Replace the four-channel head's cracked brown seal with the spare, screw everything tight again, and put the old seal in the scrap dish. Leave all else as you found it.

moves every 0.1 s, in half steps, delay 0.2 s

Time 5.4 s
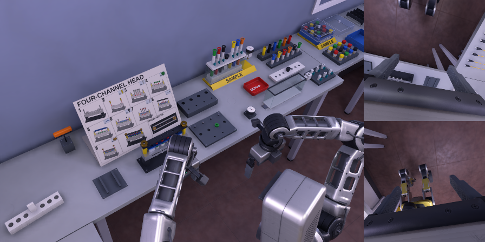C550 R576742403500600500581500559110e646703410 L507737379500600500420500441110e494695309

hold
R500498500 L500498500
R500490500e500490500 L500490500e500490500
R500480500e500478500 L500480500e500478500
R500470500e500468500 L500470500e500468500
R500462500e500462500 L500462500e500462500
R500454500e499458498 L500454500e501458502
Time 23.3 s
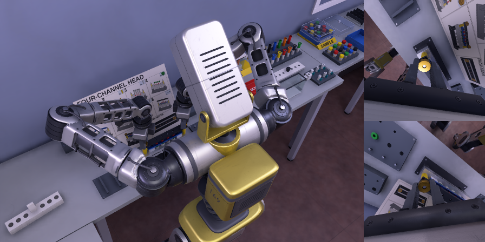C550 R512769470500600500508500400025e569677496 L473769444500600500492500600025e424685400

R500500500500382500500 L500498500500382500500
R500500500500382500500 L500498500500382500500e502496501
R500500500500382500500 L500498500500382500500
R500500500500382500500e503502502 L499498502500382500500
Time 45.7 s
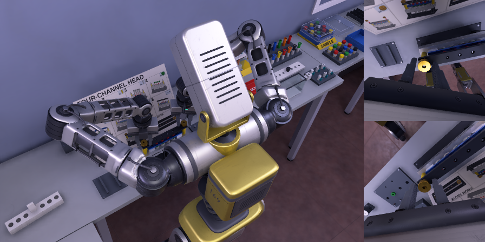C550 R512768470500600500400500498035e567673494 L473768444500600500600500502035e424685400

R500500500
hold
R500500500500492500500 L500500500501492498500
R500500500500450500500 L500500500500450500500e502494501
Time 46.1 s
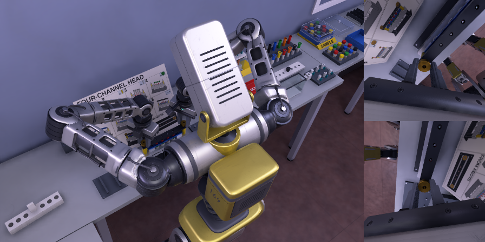C550 R512768470500600500412500548025e566670493 L473768444499600500588500452027e423686400

R500500500500406500500 L500500500500406500500
R500500500500386500500 L500500500500386500500e500496500
R500500500500382500500 L500500500500384500500
R500500500500382500500e505510503 L500500500500382500500e499496502
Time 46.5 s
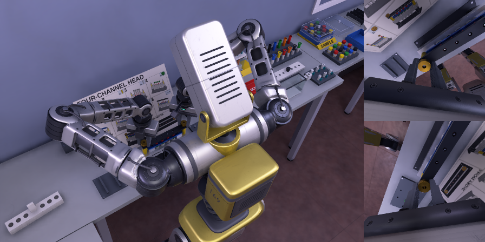C550 R512768470500600500401500514025e567672494 L473768444500600500599500487027e423685400

R500500500500384500500 L500500500500382500500
R500500500500384500500 L500500500500382500500
R500500500500382500500 L500500500500382500500e502496501
R500500500500382500500 L500500500500382500500
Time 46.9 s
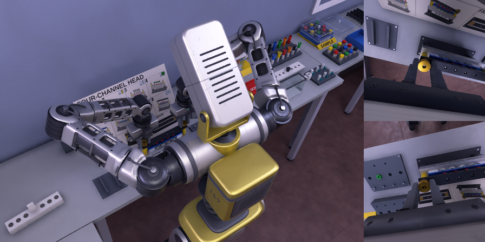C550 R512768470500600500427500432025e568675495 L473768444500600500573500569027e424685400

R500500500500382500500e503506502 L502500501500384500500
R500500500500382500500 L502500501502384501500
R500500500500382500500 L502500501502382501500e500494500
R500500500500382500500 L502500501500382500500
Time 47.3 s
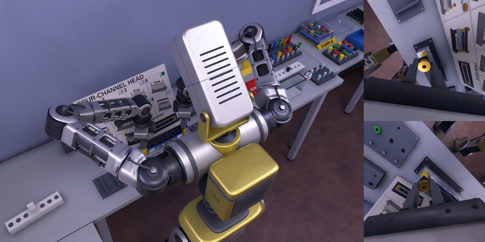C550 R512768470500600500508500400025e569677496 L473768444500600500492500600027e424684400

R500500500500382500500e503502502 L502500501500382500500
R500500500500382500500 L501500503502382501500
R500500500500382500500 L501500503502382501500e502494501
R500500500500384500500 L501500503502382501500
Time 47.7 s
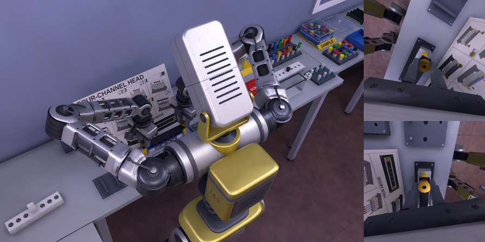C550 R512768470500600500588500453025e570679497 L473768443500600499412500547027e424684400

R500500500500384500500e503504502 L501500503502384501500e502496501
R500500500500382500500 L501500503502384501500
R500500500500382500500 L499500502500382500500e502494501
R499498502500382500500 L499498502500382500500
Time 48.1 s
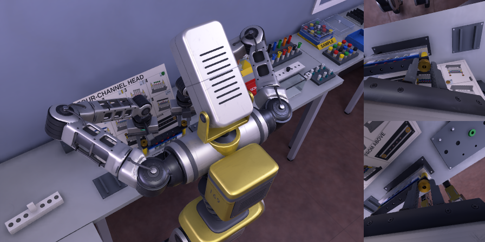C550 R512768470500600500596500528025e571680497 L473768443500600500404500471027e424684400

R499496502500382500500e500500500 L499496502500382500500
R500492500500382500500 L499492502502382501500
R500492500500392500500 L499492502502390501500e503490499
R502496501500432500500 L500494500500432500500
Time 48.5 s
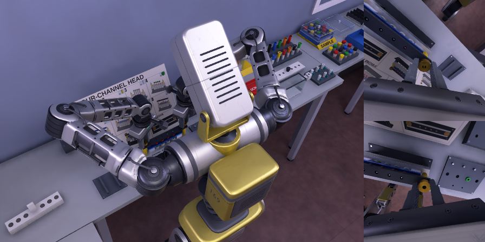C550 R512767470500600500537500593025e571681497 L473767444500600500462500407027e424683400

R500498500
L500500500500496500500
R500500500500500500500
hold
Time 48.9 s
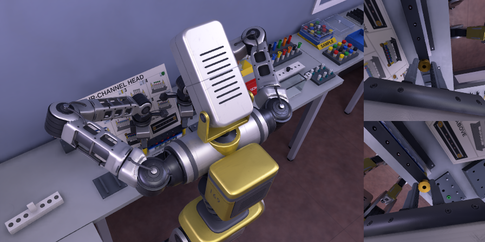C550 R512766470500600500486500599025e572682498 L473766444500600500514500401027e424682399

R500498500 L500498500
R500490500500502500500 L498490499500502500500
R504482501500506500500 L498482496500506500500
R518486502500520500500 L497486483500522500500
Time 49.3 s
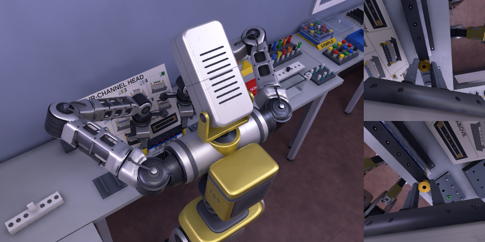C550 R512765470500600500486500599025e572681498 L473765444500600500514500401027e424681399

R534496506500538500500 L494498467500542500500
R555508511500562500500e549498502 L487510448500568500500
R573518513500582500500e565500500 L483518433499588502500
R582526514500592500500e578508499 L483532426499596502500
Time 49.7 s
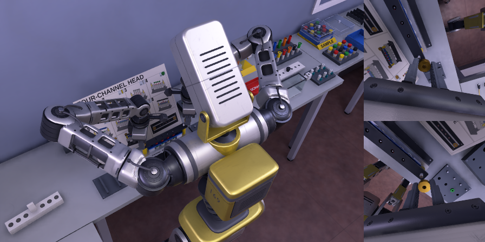C550 R519764472500600500515500599025e580680498 L471764437500600500482500402027e421681393

R580534513498592499500e580526499 L483546428498596499500
R567556511498578499500e567554501 L488568443498576499500e480556458
R549578509501558498500e548576504 L491588463500550500500e485584476
R528592505501532498500e518580505 L495600482499524502500e492594494
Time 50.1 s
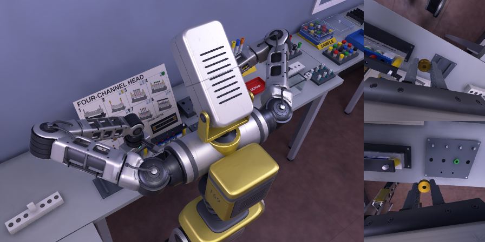C550 R535770474499600500568501573025e594682497 L468772423500600500428500430027e417685384

R511598502500512500500e492568504 L497600493499508502500e499582504
R502588501e487564501 L498588499
R500570500e491556499 L500570500
R498548499 L502546501
